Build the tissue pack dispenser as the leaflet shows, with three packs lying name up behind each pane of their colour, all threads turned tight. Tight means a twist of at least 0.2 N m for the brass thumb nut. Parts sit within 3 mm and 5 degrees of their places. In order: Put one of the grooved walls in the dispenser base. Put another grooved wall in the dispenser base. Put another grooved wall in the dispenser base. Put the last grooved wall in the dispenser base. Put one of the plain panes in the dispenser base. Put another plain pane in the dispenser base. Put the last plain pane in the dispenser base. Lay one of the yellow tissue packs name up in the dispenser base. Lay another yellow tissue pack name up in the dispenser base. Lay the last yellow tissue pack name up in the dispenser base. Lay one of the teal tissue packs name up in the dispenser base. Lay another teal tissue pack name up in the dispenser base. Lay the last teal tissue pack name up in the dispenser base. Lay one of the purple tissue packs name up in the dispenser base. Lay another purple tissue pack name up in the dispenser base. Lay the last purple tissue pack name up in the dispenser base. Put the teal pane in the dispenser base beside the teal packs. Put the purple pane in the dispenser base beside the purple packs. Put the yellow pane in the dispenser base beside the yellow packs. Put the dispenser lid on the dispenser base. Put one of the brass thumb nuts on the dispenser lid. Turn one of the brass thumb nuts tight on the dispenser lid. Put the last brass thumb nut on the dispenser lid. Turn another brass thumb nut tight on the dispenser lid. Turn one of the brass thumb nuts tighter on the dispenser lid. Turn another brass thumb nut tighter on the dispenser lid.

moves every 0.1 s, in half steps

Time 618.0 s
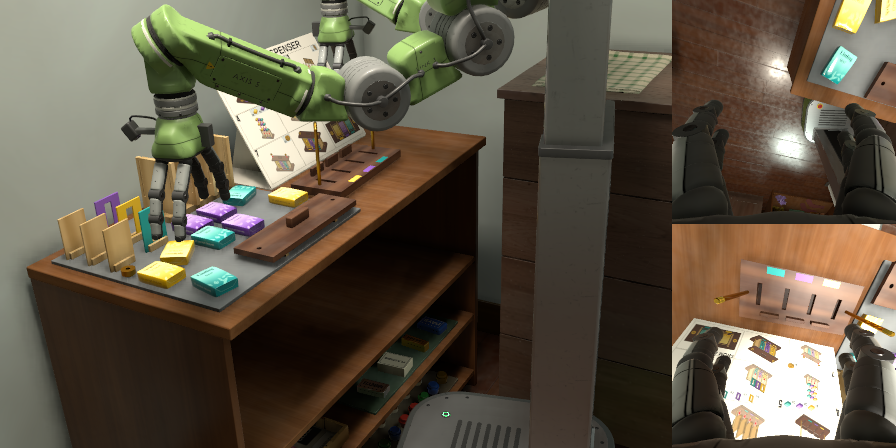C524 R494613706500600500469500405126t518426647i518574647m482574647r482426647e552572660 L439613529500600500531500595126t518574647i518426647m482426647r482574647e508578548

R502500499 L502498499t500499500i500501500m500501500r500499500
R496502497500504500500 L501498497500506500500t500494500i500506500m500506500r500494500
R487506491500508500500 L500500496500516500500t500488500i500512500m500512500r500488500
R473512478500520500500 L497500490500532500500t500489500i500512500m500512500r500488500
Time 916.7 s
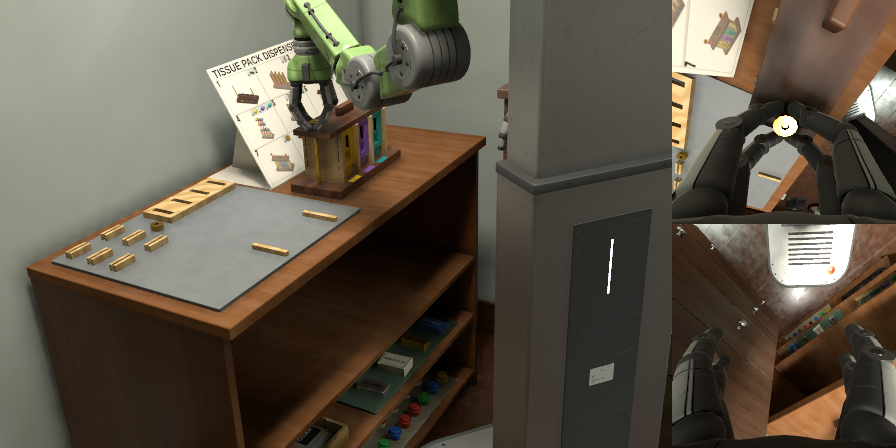C524 R594634645500600500405500468126t518426647i518574647m482574647r482426647e637593585 L480624668500600500599500484004t518511647i518492647m482493647r482507648e513587604

L501500497500550500500t500493498i500508496m500507497r500492496
L501500497500578500500t500491497i500510495m500509495r500490495
L501498497502602499500t500492497i500511495m500510495r500489495
Re500502500 L501498497500612500500t500493497i500511495m500511495r500488494e503476492
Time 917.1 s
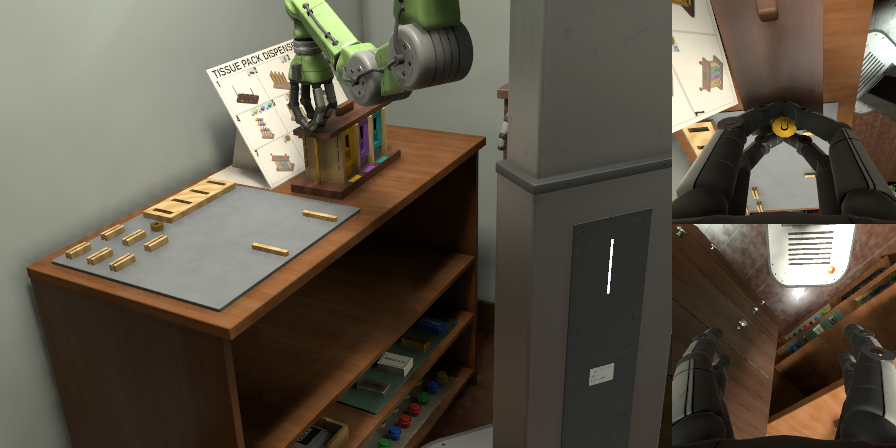C524 R594634645500600500405500468126t518426647i518574647m482574647r482426647e637593585 L480624668500600500577500437000t519505645i518495645m482494646r482506647e514585603

L499498498500614500500t500494497i500511495m500512494r500487493
L498498496500614500500
L498498496502614499500r500487494
L498498496500614500500
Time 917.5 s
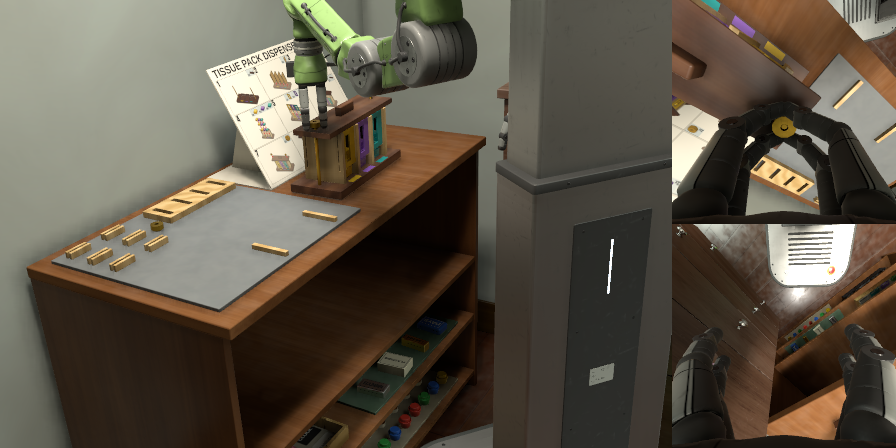C524 R594634645500600500405500468126t518426647i518574647m482574647r482426647e637594585 L480625668501600500495500400000t519503644i518496645m482494646r482506646e514581602

L498496496501616502500
L498496496501616502500
L498498496500614500500
L498498496500614500500
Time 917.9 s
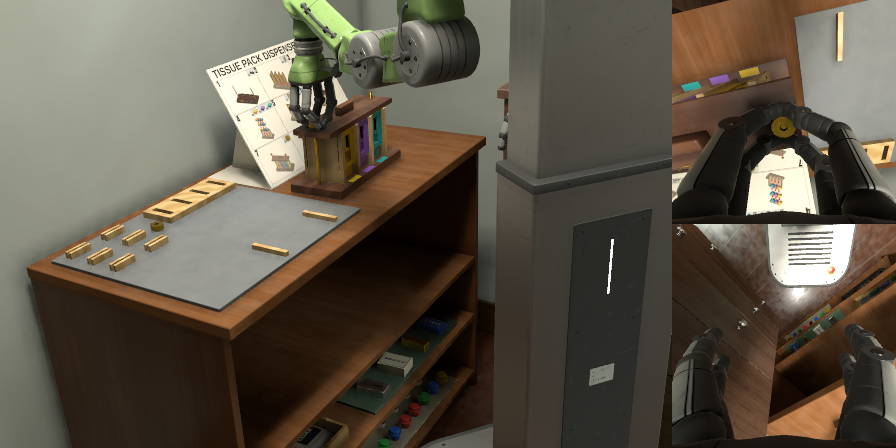C524 R594634645500600500405500468126t518426647i518574647m482574647r482426647e637594585 L480625668500600500423500436000t519503644i518496645m482497645r482503645e515577601

L499496498500614500500m500510496e500494500
L499496498500614500500i500511495
L498496496500614500500e500498500
L498498496502616499500
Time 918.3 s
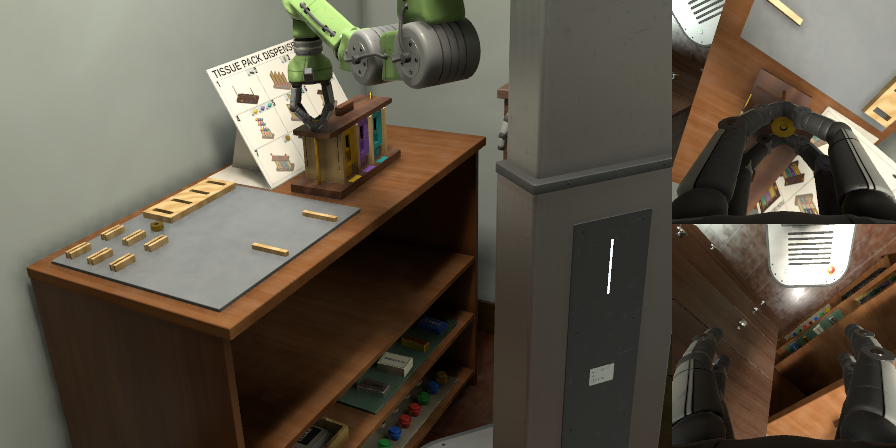C524 R594634645500600500405500468126t518426647i518574647m482574647r482426647e637594585 L480625668501600500401501513000t519503644i518496646m482497645r482503645e515576601

L498498496503616501500t499495498e501498497
L498496496501614502500e500502500
L498496496501614502500e499504503
L498498496500614500500m500510495r500489494
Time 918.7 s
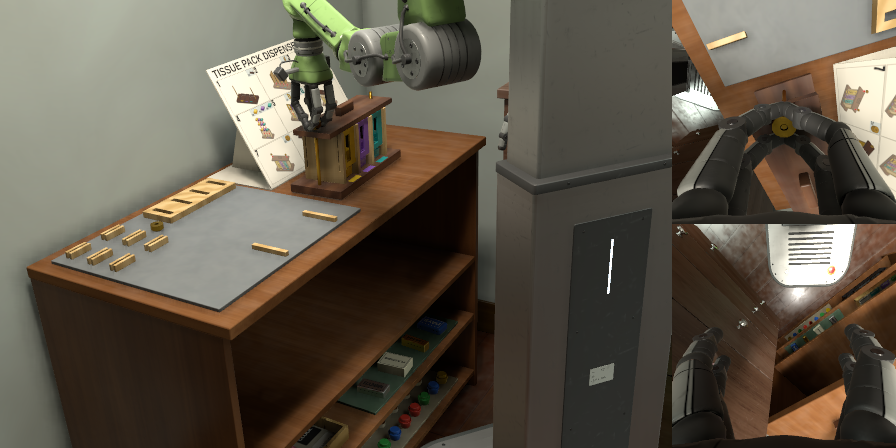C524 R594634645500600500405500468126t518426647i518574647m482574647r482426647e637594585 L480625668500600500435500576000t519503644i518497646m482497645r482503646e515576601

L498496496500614500500e498498501
L498496496500614500500i500511495r500488494
L497496499501616502500
L497496499503616501500
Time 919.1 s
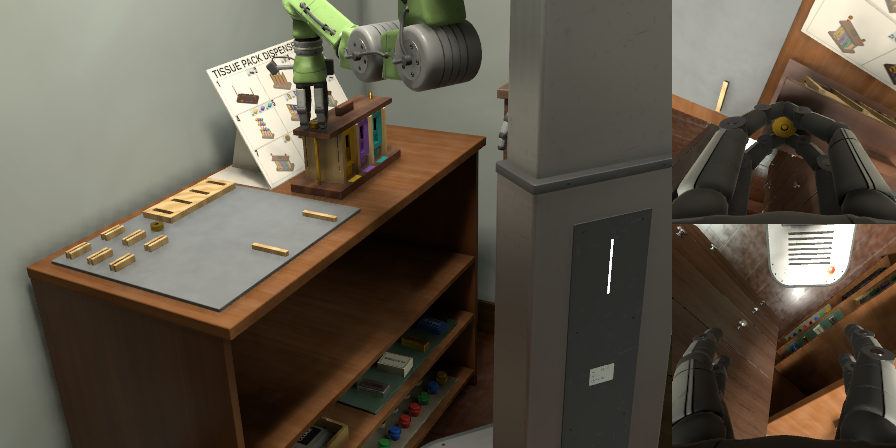C524 R594634645500600500405500468126t518426647i518574647m482574647r482426647e637594585 L480625668500600500523500597000t519503645i518497646m482498645r482504646e515574600

L499496498502614499500
L499496498500614500500
L499496498500614500500
L499496498501616502500
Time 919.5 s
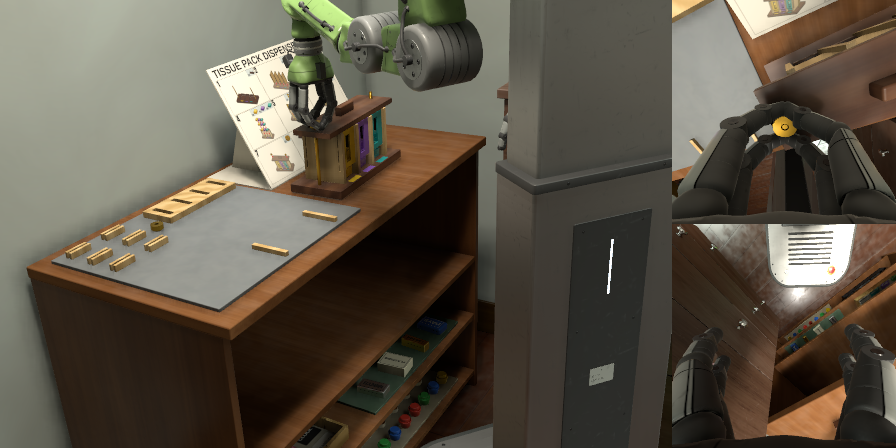C524 R594634645500600500405500468126t518426647i518574647m482574647r482426647e637594585 L480625668500600499587500549000t519503645i518497646m482498645r482505646e515570600

L499498498502608499500
L499496498502568499500
L499496498500526500500
Lt500496499i500508496m500508497r500489495
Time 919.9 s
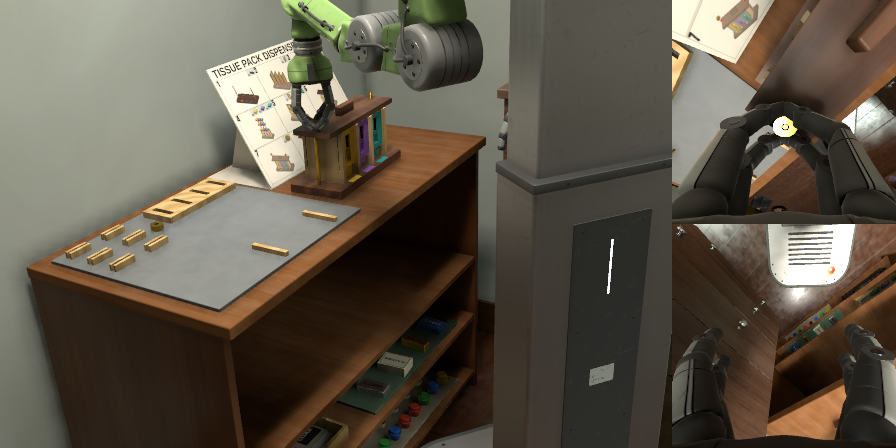C524 R594634645500600500405500468126t518426647i518574647m482574647r482426647e637594585 L480625668500600500599500510000t519504645i518498646m482498645r482505646e515570600

Lt500495498i500510495m500509496r500487494
hold
L501498497500496500500t499498498i500505497m500504497r500492496e500510500
Re500500500 L501498497500490500500t499505500i500495500m500495500r500502499e500518500
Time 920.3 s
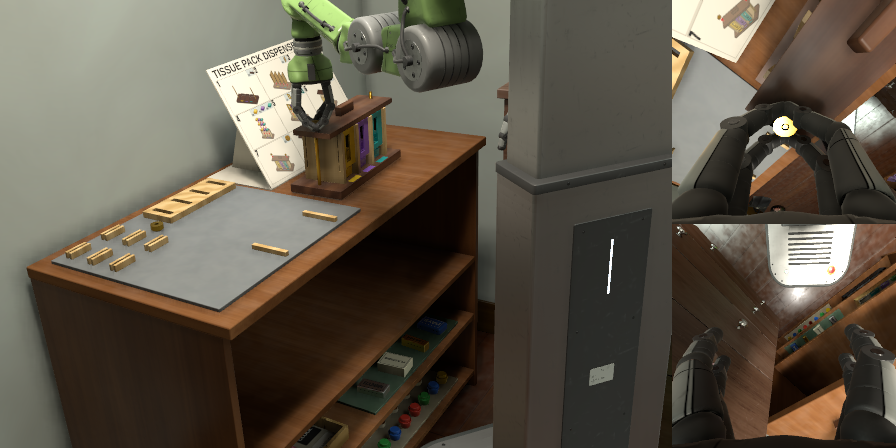C524 R594634645500600500405500468126t518426647i518574647m482574647r482426647e637595585 L480625668500600500599500512000t519504645i518498645m482498645r482504646e515570600

L501498497500478500500t499510501i500488501m500488501r500509500
L501496497500460500500t500511502i500487502m500487502r500511501
L501498497500430500500t500509502i500488502m500488502r500511501
L501500497500402500500t500504501i500495501m500495501
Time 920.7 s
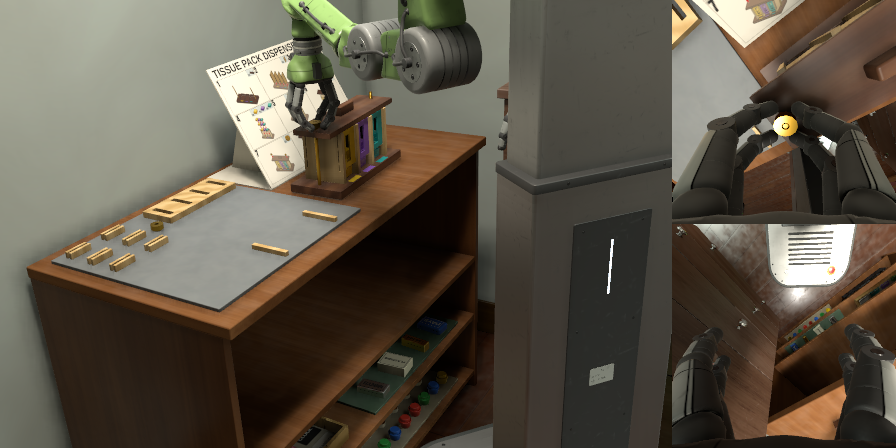C524 R594634645500600500405500468126t518426647i518574647m482574647r482426647e637594585 L480624668500600500591500540013t519515647i518486647m482486646r482514647e515573600

L502500499500388500500t500501500i500499500m500499500r500502500
L502498499500384500500t500499500r500499500
L502498499500384500500
L501500497500386500500
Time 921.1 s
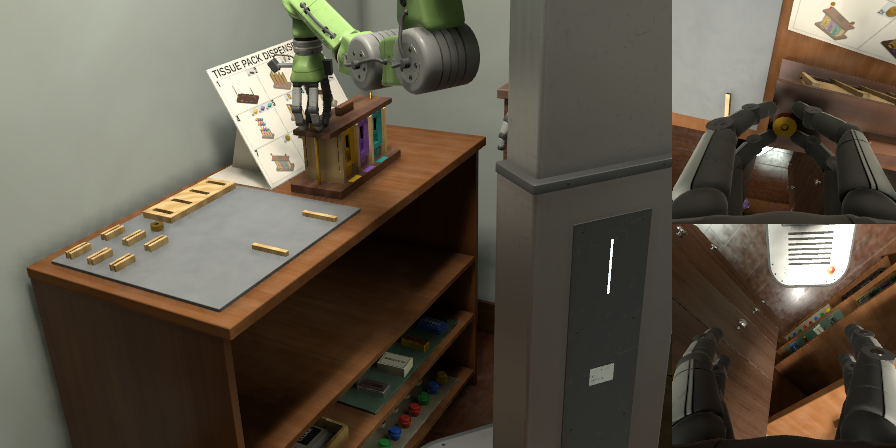C524 R594634645500600500405500468126t518426647i518574647m482574647r482426647e637594585 L480624668500600500522500597015t519515647i518484647m482484647r482515647e514578601

L501500497500386500500
L499498498500384500500
L501498497500384500500
L502500499500386500500
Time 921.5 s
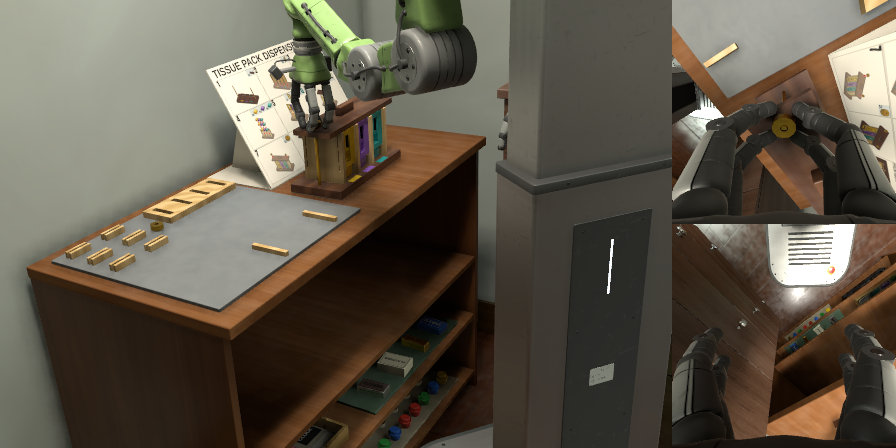C524 R594634645500600500405500468126t518426647i518574647m482574647r482426647e637594585 L480624668500600501443500582015t519515647i518484647m482484647r482515647e514583602

L502500499500386500500e498504505
L502498499499386498500
L501498497500386500500e498498501
L499500498500386500500e500498500
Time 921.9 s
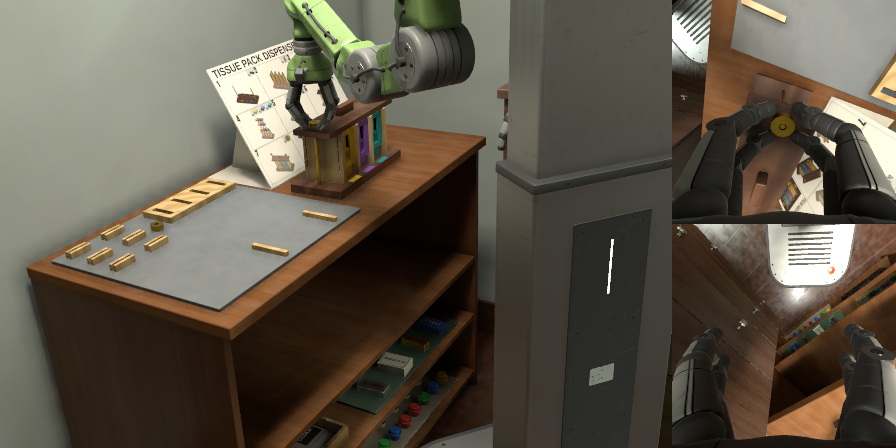C524 R594634645500600500405500468126t518426647i518574647m482574647r482426647e637594585 L480624668500600500401500514015t519515647i518485647m482484647r482515647e514584602

L501500497500384500500
L501498497500384500500e499504503
L502498499500386500500e500498500
L502500499499386498500e500496500
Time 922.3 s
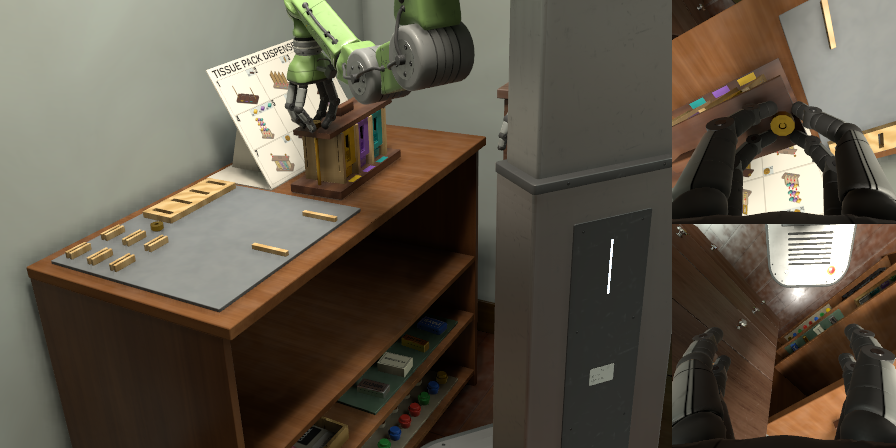C524 R594634645500600500405500468126t518426647i518574647m482574647r482426647e637594585 L480624668500600500423500436015t519515647i518485647m482484647r482515647e514584602

L501500497500384500500e500500500
L499498498500384500500e500502500
L501498497500386500500e500502500
L501498497500386500500e500500500
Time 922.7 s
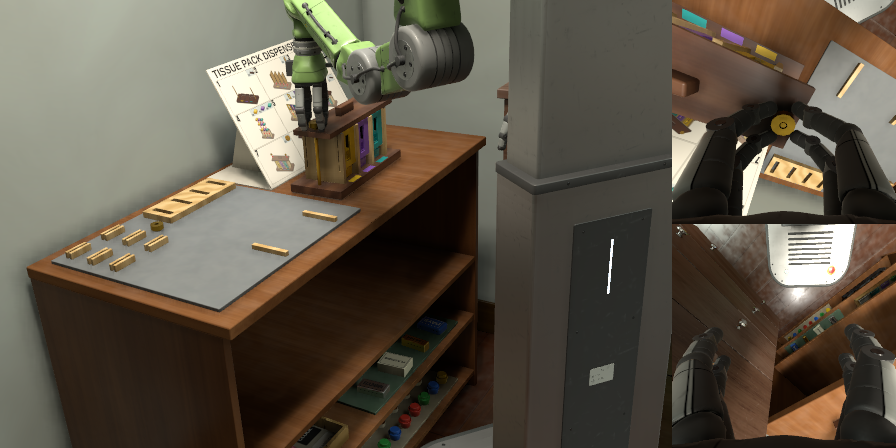C524 R594634645500600500405500468126t518426647i518574647m482574647r482426647e637594585 L480624668500600500486500401015t519515647i518485647m482484647r482515647e514584603

L502498499500386500500e500500500
L502498499500384500500e500502500
L501498497500384500500e500504500
L501498497500386500500
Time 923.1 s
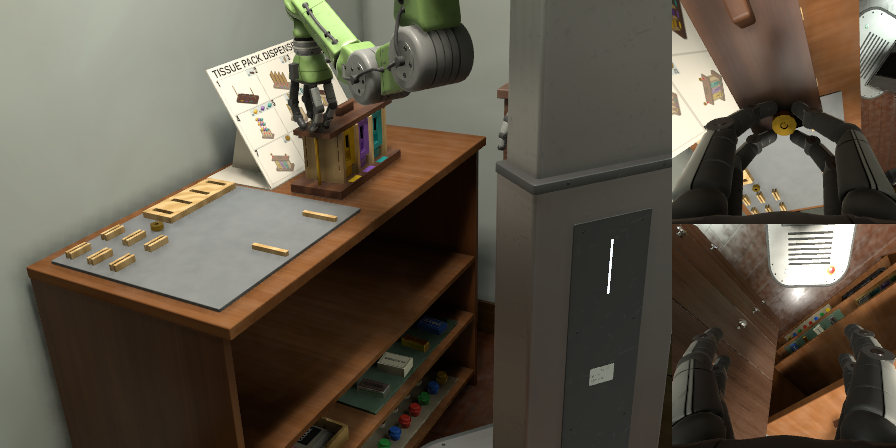C524 R594634645500600500405500468126t518426647i518574647m482574647r482426647e637594585 L480624668500600500571500430015t519515647i518485647m482484647r482515647e514585603

L499500498500386500500
L500498500500392500500e497514504
L501498497500430500500
L501498497
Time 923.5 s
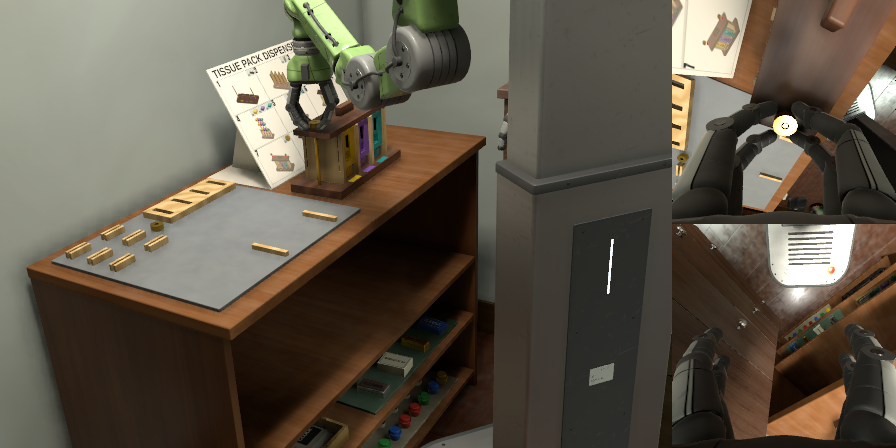C524 R594634645500600500405500468126t518426647i518574647m482574647r482426647e637594585 L480624668501600500599499484014t519515647i518485647m482484647r482515647e513587604

L501498497501496502500
hold
hold
L502500499500502500500t500496500i500503500m500503500r500497500
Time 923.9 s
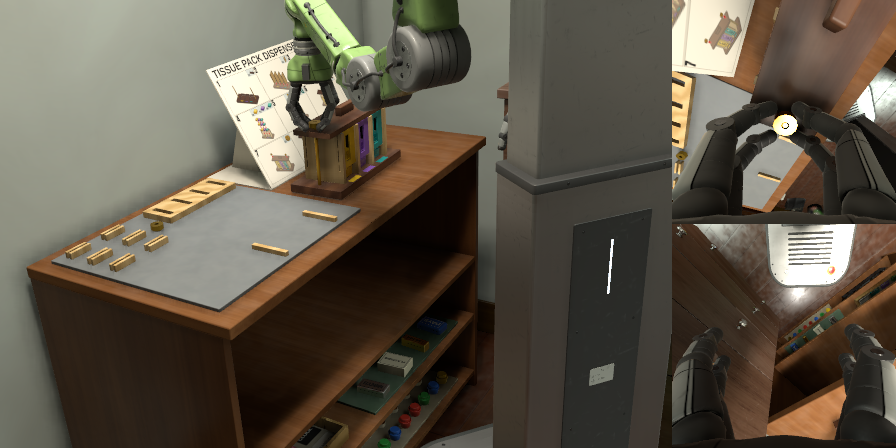C524 R594634645500600500405500468126t518426647i518574647m482574647r482426647e637594585 L480624668500600500599500484014t519515647i518485647m482484647r482515647e513587603

L502500499500504500500t500494500i500505500m500505500r500495500
L501498497500506500500t500494500i500505500m500505500r500495500
L501498497500506500500t500494500i500506500m500505500r500495500
L499498498500506500500t500499499i500506500m500505500r500495500
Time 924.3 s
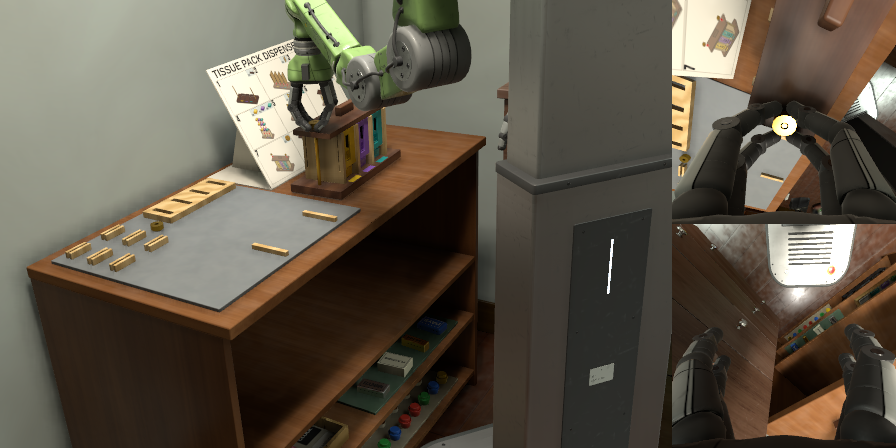C524 R594634645500600500405500468126t518426647i518574647m482574647r482426647e637594585 L480624668500600500598500481003t519509648i518490647m482490647r482510647e513587603

L499500498500512500500i500506500m500505500r500495500
L499500498500528500500i500501500m500505500r500495500
L501500497500550500500t500493498i500505497m500504498r500495497
L501500497500578500500t500490497i500510495m500508496r500491495
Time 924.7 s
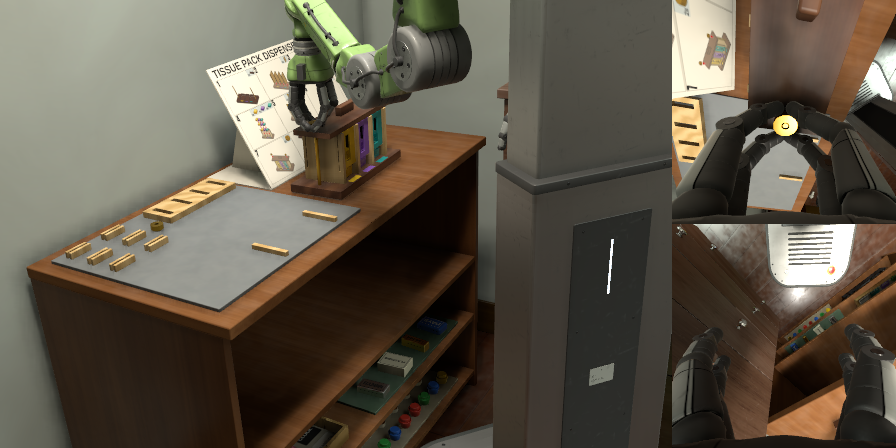C524 R594634645500600500405500468126t518426647i518574647m482574647r482426647e637594585 L480624668500600500589500455000t519508646i518493647m482494647r482507647e513586603

L501500497500602500500r500491495
L501498497500612500500t499493497i500511495m500508495r500490495
L501498497502614499500t499493497i500512495m500510495r500489495
L500498496502614499500t499493497i500512494m500511494r500487494
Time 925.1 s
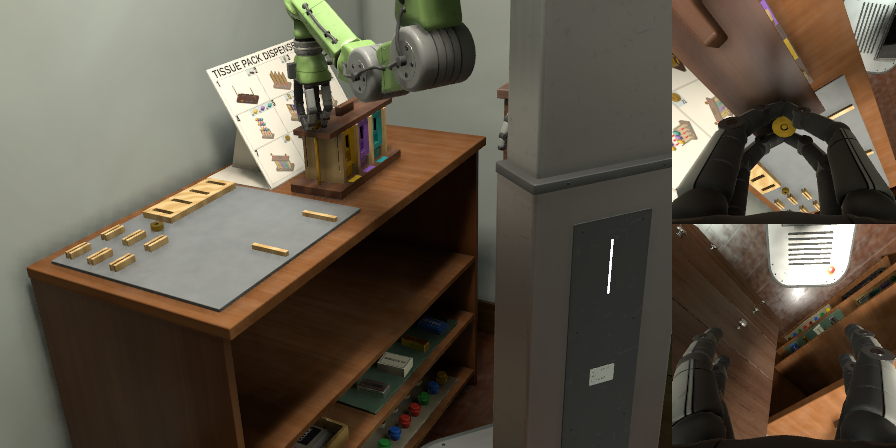C524 R594634645500600500405500468126t518426647i518574647m482574647r482426647e637594585 L480625668500600500539500408000t519503645i518496645m482494645r482506646e514583602

L498496496500614500500m500511495
L498496496500614500500i500511495
L499498498500614500500
L499498498501612502500
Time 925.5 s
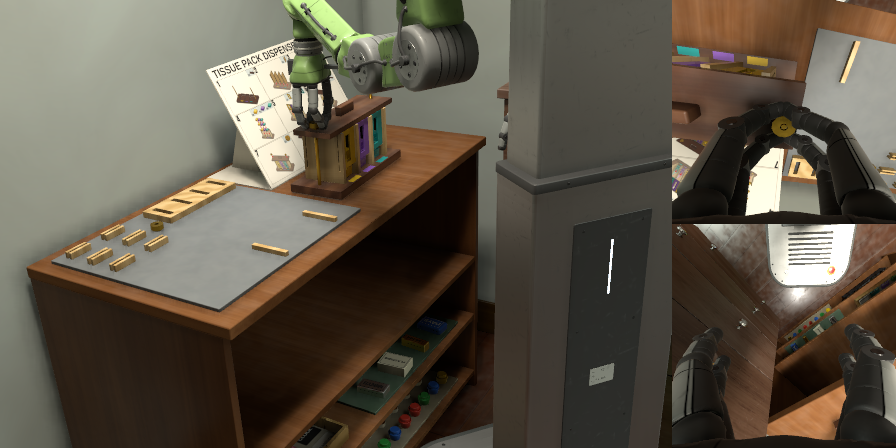C524 R594634645500600500405500468126t518426647i518574647m482574647r482426647e637594585 L480625668500600500450500413000t519503645i518495646m482494645r482506646e514579601

L498496496501614502500
L498496496500614500500
L499498498500614500500
L499498498500614500500i500513494e500496500
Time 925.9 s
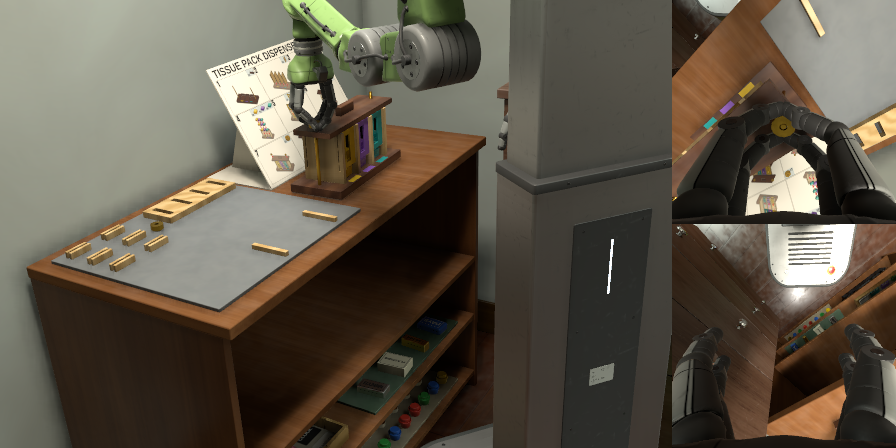C524 R594634645500600500405500468126t518426647i518574647m482574647r482426647e637594585 L480625668500600500403500478000t519502645i518495646m482494646r482506646e515576601

L499498498500614500500e498506501
L499498498502614499500
Re500498500 L499496498502614499500e499502498
L499498498501614502500
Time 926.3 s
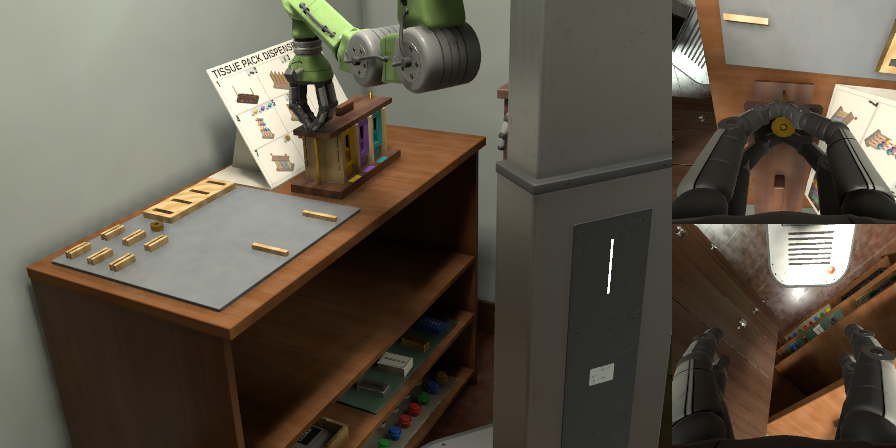C524 R594634645500600500405500468126t518426647i518574647m482574647r482426647e637594585 L480625668501600500417500556000t518503645i518495646m482494646r482505646e514576601

Re500498500 L499498498501614502500m500512495e500502500
Re500496500 L500496496500614500500e500504500
L498496496500614500500
L498496496500614500500
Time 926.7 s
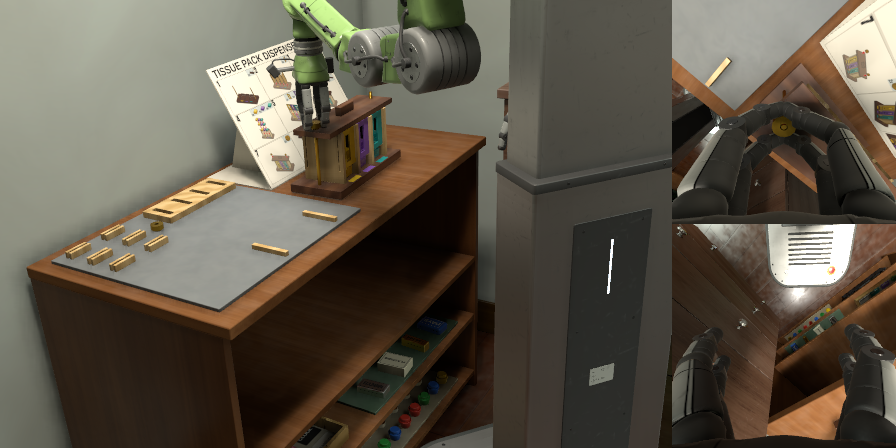C524 R594634645500600500405500468126t518426647i518574647m482574647r482426647e637594585 L480625668500600499485501599000t518503645i518496646m482497645r482504646e515576601

L498496496502614499500t500493497
L499496498502614499500
L499496498503614501500
L499496498501616502500r500488494
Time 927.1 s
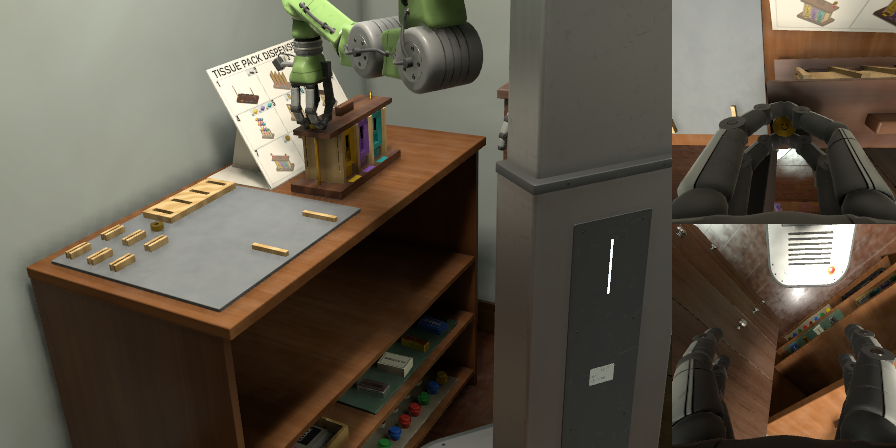C524 R594634645500600500405500468126t518426647i518574647m482574647r482426647e637594585 L480625668500600500563500578000t519503646i518496646m482498645r482505646e515572600

L499496498500614500500i500512494
L499496498500614500500
L499496498502606499500
L499496498500568500500
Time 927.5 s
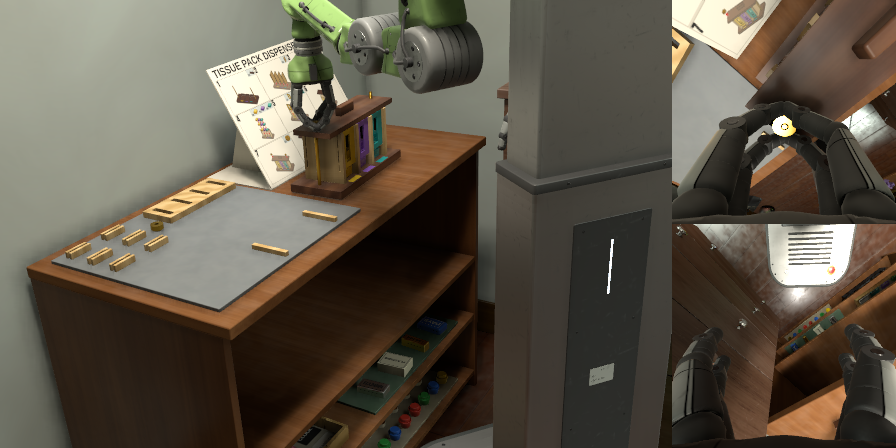C524 R594634645500600500405500468126t518426647i518574647m482574647r482426647e637594585 L480625668500600500599500512000t519503646i518496646m482497645r482505646e515571600

L499496498500528500500
hold
hold
L499496498500494500500r500488494e500508500
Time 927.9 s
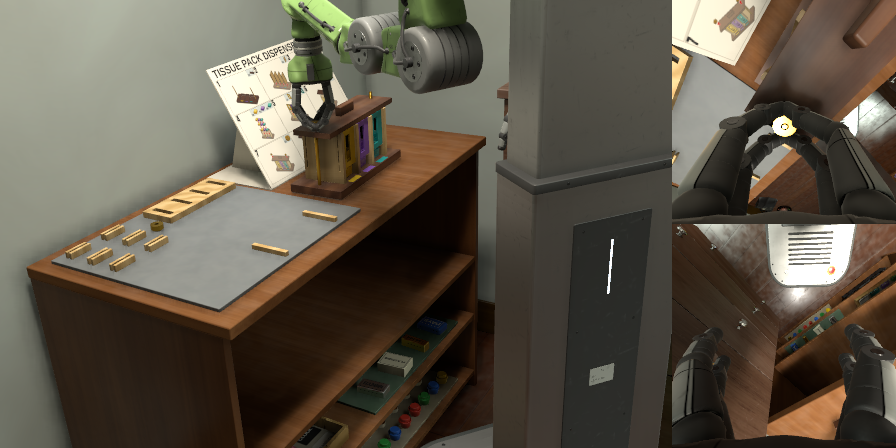C524 R594634645500600500405500468126t518426647i518574647m482574647r482426647e637594585 L480625668500600500600500507000t519503646i518496646m482498645r482505646e515571600

Re498500501 L499496498500490500500t499497498i500506496m500504497r500493496e498516501
L501496497500476500500t499505500i500496499m500495500r500503499
L501496497500460500500t499511501i500489501m500488502r500509501
L501496497500428500500t500511501i500487502m500488502r500511501
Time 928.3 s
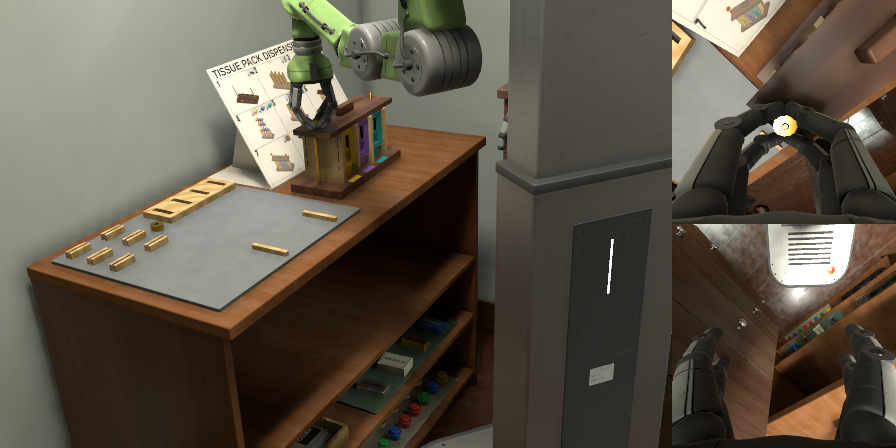C524 R594634645500600500405500468126t518426647i518574647m482574647r482426647e637594585 L480624668500600500596500529003t518510646i518491646m482491646r482509646e515573600

L501498497500402500500t500510501i500489502m500489502r500511502
L502500499500388500500t500503500i500495500m500496500r500508501
L502500499500386500500i500499500m500499500r500502500
L502500499500384500500r500499500
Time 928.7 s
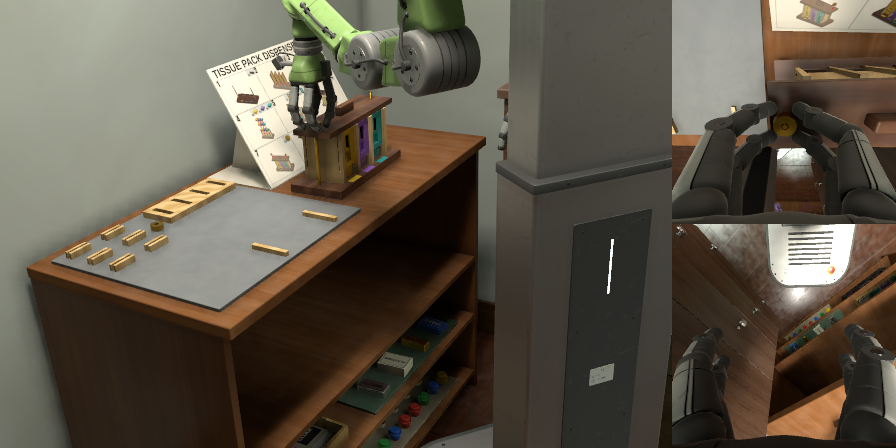C524 R594634645500600500405500468126t518426647i518574647m482574647r482426647e637594585 L480624668500600500546500589016t518516647i518484646m482484647r482517647e514578601

L501500497500384500500t500499500i500501500
L501500497500386500500r500498500
L501498497500386500500
L501498497499386498500
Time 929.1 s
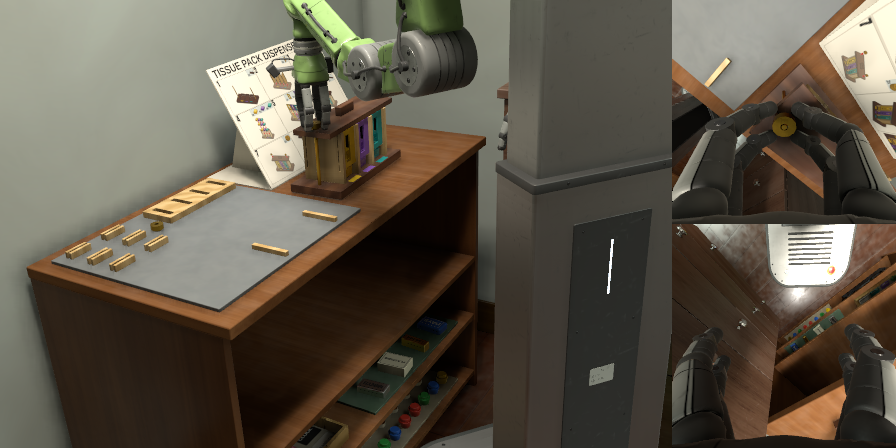C524 R594634645500600500405500468126t518426647i518574647m482574647r482426647e637594585 L480624668500600501465500594014t518515647i518485647m482485647r482515647e514582602

L499500498499384498500
L500500500498384501500e499502503
L502498499498386501500e502492499
L502498499500386500500e502494499
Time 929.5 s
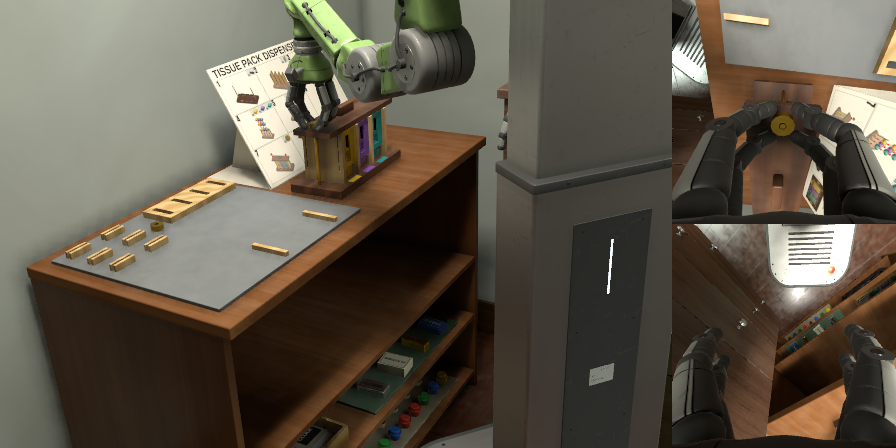C524 R594634645500600500405500468126t518426647i518574647m482574647r482426647e637593585 L480624668500600500411500546014t518515647i518485647m482485647r482515647e514583602

L501500497500386500500e500500500
L501498497500384500500e500502500
L501498497500384500500e500502500
L501500497500386500500e500500500
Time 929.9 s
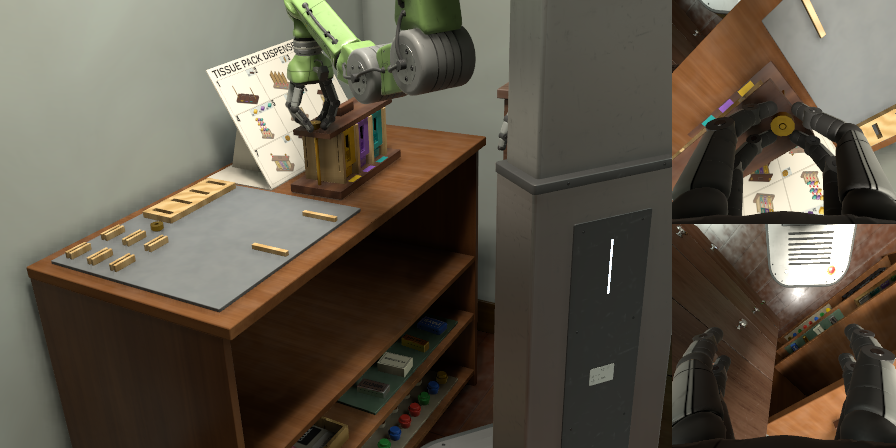C524 R594634645500600500405500468126t518426647i518574647m482574647r482426647e637593585 L480624668500600500410500456014t518515647i518485647m482485647r482515647e514584602

L501498497500386500500e500498500
L501498497500386500500e500500500
L500498500500384500500e498500501
L500500500500384500500e498500501
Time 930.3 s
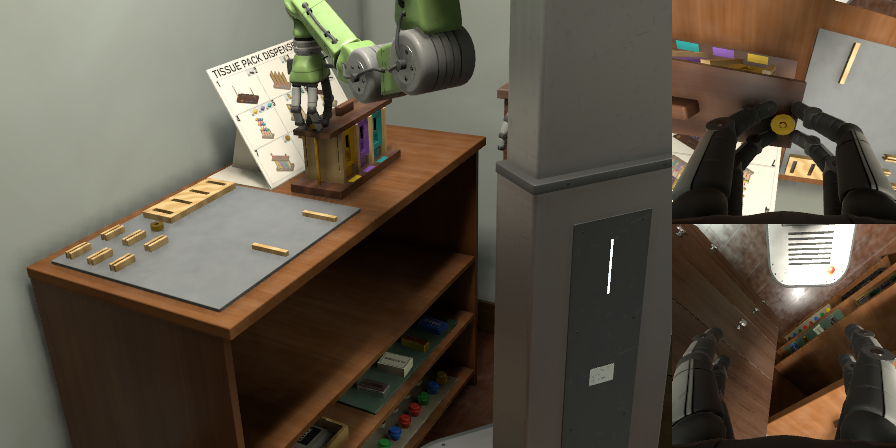C524 R594634645500600500405500468126t518426647i518574647m482574647r482426647e637593585 L480624668500600500472500404014t518515647i518485647m482485647r482515647e514584602

L501500497500386500500e500500500
L501498497500386500500e500502500
L501498497500384500500e500500500
L502498499500384500500e500500500
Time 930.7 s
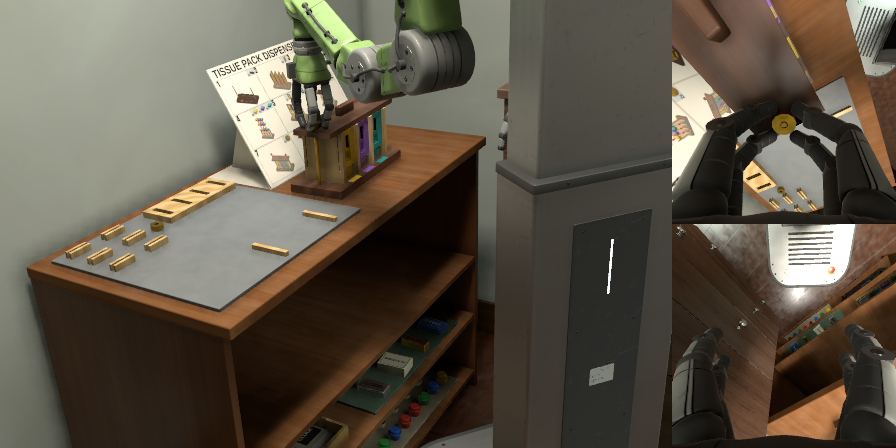C524 R594634645500600500405500468126t518426647i518574647m482574647r482426647e637593585 L480624668500600499553499415014t518515647i518485647m482485647r482515647e514584603

L502498499500384500500
L502498499500386500500
L499498498501394502500
L499500498501432502500
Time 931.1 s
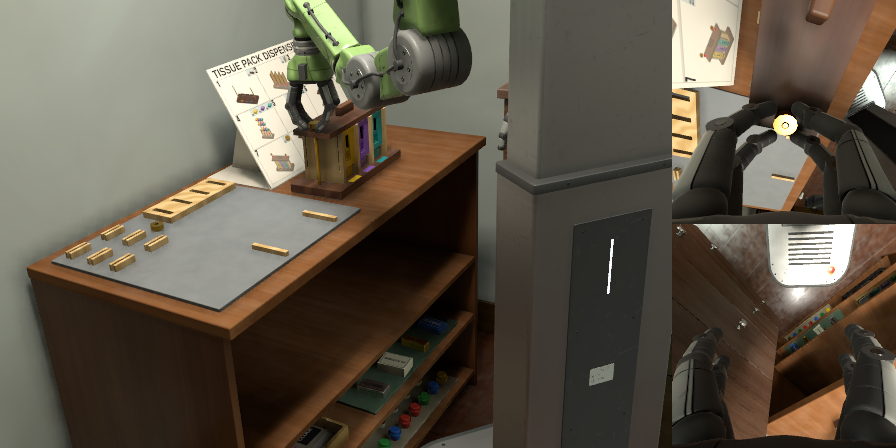C524 R594634645500600500405500468126t518426647i518574647m482574647r482426647e637593585 L480624668500600500597500476014t518515647i518485647m482485647r482515647e513587604

L501500497500474500500
hold
hold
Lt500497500i500502500m500503500r500497500
L502498499500504500500t500495500i500505500m500505500r500495500
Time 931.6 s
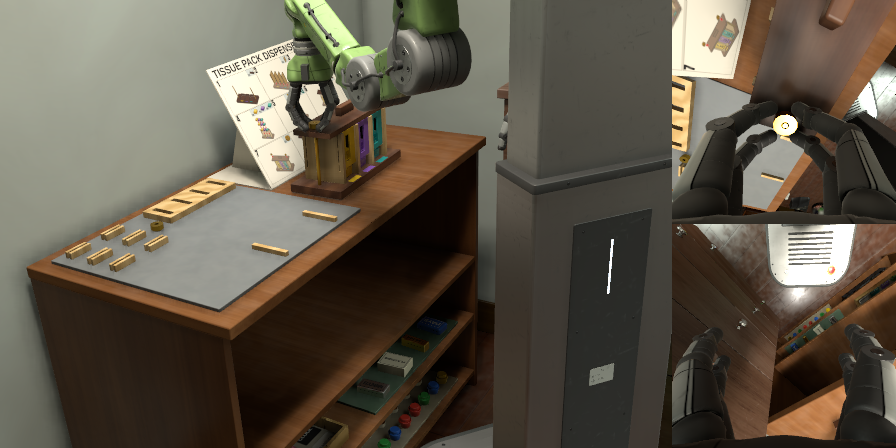C524 R594634645500600500405500468126t518426647i518574647m482574647r482426647e637593585 L480624668500600500598500481013t518514647i518485646m482485647r482514647e513588604

L501498497500506500500t500495500m500505500r500495500
L501498497500506500500t500495500i500505500m500505500r500495500
L501498497500506500500t500499500i500505500m500505500r500495500
L499500498500512500500t500501500i500505500m500505500r500495500
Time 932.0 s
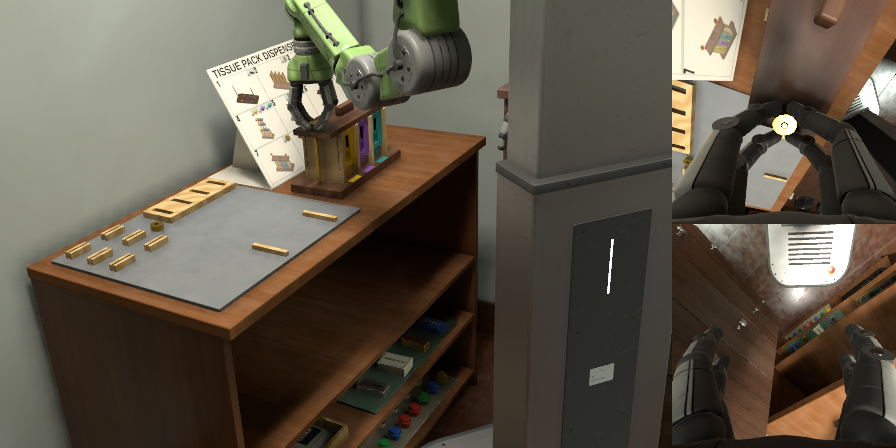C524 R594634645500600500405500468126t518426647i518574647m482574647r482426647e637593585 L480624668500600499597500477004t518510647i518490647m482491647r482509647e513587604

L499500498503530501500t500498500i500501500m500503500r500497500
Re500502500 L501500497502550499500t500494498i500505498m500505498r500495498e504488494
L501500497500578500500t500491496i500509495m500508495r500491495
L501498497500600500500i500510495m500508495r500491495
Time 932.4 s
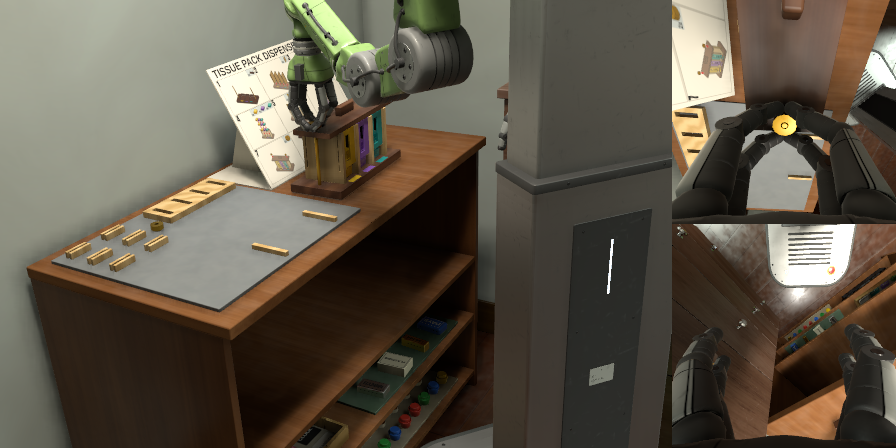C524 R594634645500600500405500468126t518426647i518574647m482574647r482426647e637594585 L480624668501600500583500444000t519507646i518493646m482494646r482506647e513585603

L501498497501612502500t500493497i500511495m500510495r500489495
L501498497501614502500t500494497i500510495m500511495r500488494
L498496496500614500500t500494498i500510495m500512495r500487494
L498496496500614500500
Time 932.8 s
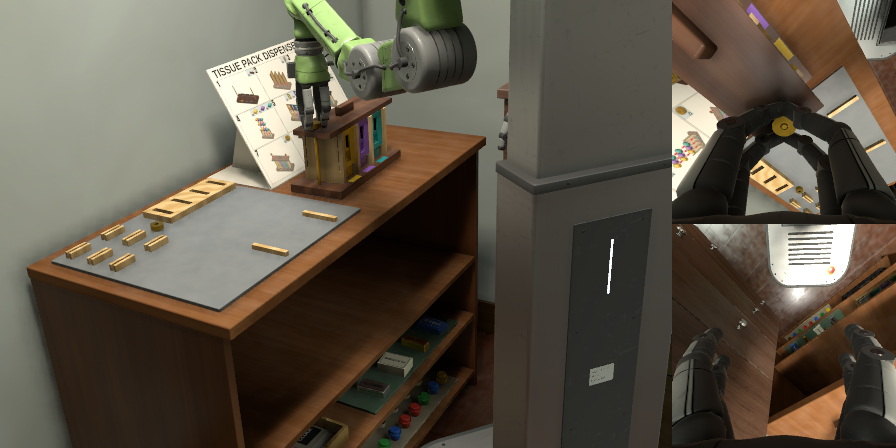C524 R594634645500600500405500468126t518426647i518574647m482574647r482426647e637594585 L480625668500600500527500404000t519503644i518496645m482494645r482506646e514582602

L498496496500614500500
L499496498500614500500
L499498498500614500500
L499498498502614499500
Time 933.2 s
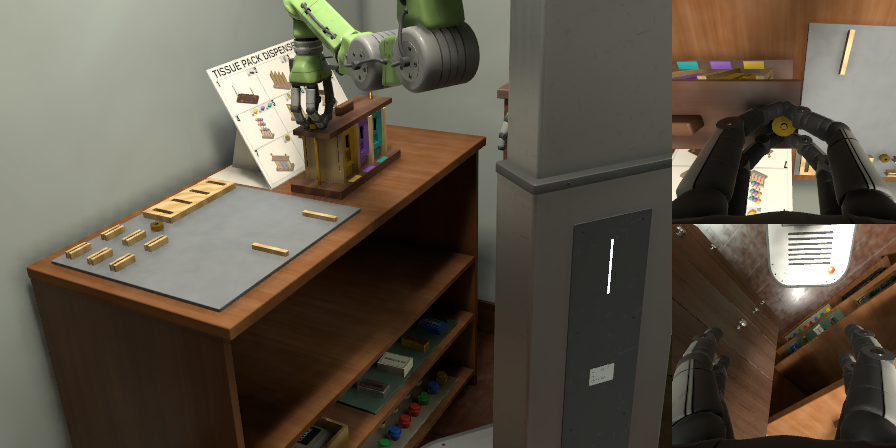C524 R594634645500600500405500468126t518426647i518574647m482574647r482426647e637594585 L480625668500600500439500421000t519502645i518495645m482494646r482506646e514578601

L498496496502614499500i500511495e499494498
L498498496501614502500e500502500
L499498498501614502500e500504500
L501496497500614500500
